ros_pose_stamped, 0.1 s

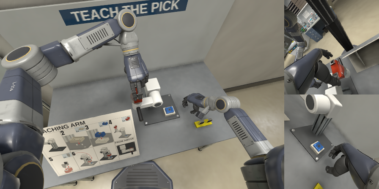R 446 -263 118, 0 1 -100, 85 53 0, 34, tips 15 22 125, 24 70 125, 6 70 125, -10 40 66, -21 39 60. L 425 33 346, -2 -2 -100, 95 31 -3, 87, tips 15 4 125, 24 -97 126, 6 -98 125, -10 -40 66, -21 -39 60. Base. Head 0 57. Camera 104 -2 790, 54 0 -84, 0 -100 0
right_pose: {position: {x: 0.4461, y: -0.2630, z: 0.1176}, orientation: {x: -0.485, y: -0.875, z: -0.002, w: 0.003}}
right_gripper: {position: 0.0335}
right_thumb: {thumb_x: 0.0150, thumb_y: 0.0216, thumb_z: 0.1247}
right_index: {index_x: 0.0238, index_y: 0.0701, index_z: 0.1254}
right_middle: {middle_x: 0.0061, middle_y: 0.0701, middle_z: 0.1253}
right_ring: {ring_x: -0.0099, ring_y: 0.0397, ring_z: 0.0661}
right_little: {little_x: -0.0211, little_y: 0.0387, little_z: 0.0599}
left_pose: {position: {x: 0.4248, y: 0.0329, z: 0.3457}, orientation: {x: -0.587, y: -0.809, z: 0.013, w: 0.005}}
left_gripper: {position: 0.0866}
left_thumb: {thumb_x: 0.0146, thumb_y: 0.0042, thumb_z: 0.1248}
left_index: {index_x: 0.0239, index_y: -0.0972, index_z: 0.1259}
left_middle: {middle_x: 0.0063, middle_y: -0.0975, middle_z: 0.1255}
left_ring: {ring_x: -0.0099, ring_y: -0.0402, ring_z: 0.0662}
left_little: {little_x: -0.0214, little_y: -0.0392, little_z: 0.0599}
base: {forward: 0.0000, left: 0.0000, turn_left: 0.000}
head: {pan: 0.001, tilt: 0.994}

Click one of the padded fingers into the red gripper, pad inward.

right_pose: {position: {x: 0.4228, y: -0.3033, z: 0.1068}, orientation: {x: -0.551, y: -0.835, z: 0.002, w: 0.002}}
right_gripper: {position: 0.0240}
right_thumb: {thumb_x: 0.0155, thumb_y: 0.0271, thumb_z: 0.1237}
right_index: {index_x: 0.0233, index_y: 0.0672, index_z: 0.1249}
right_middle: {middle_x: 0.0061, middle_y: 0.0672, middle_z: 0.1248}
right_ring: {ring_x: -0.0099, ring_y: 0.0407, ring_z: 0.0650}
right_little: {little_x: -0.0210, little_y: 0.0392, little_z: 0.0589}
left_pose: {position: {x: 0.4296, y: 0.0551, z: 0.3648}, orientation: {x: -0.519, y: -0.855, z: 0.010, w: 0.004}}
left_gripper: {position: 0.0867}
left_index: {index_x: 0.0238, index_y: -0.0965, index_z: 0.1259}
left_middle: {middle_x: 0.0063, middle_y: -0.0977, middle_z: 0.1255}
left_ring: {ring_x: -0.0100, ring_y: -0.0403, ring_z: 0.0657}
left_little: {little_x: -0.0211, little_y: -0.0393, little_z: 0.0592}
head: {pan: 0.001, tilt: 0.993}
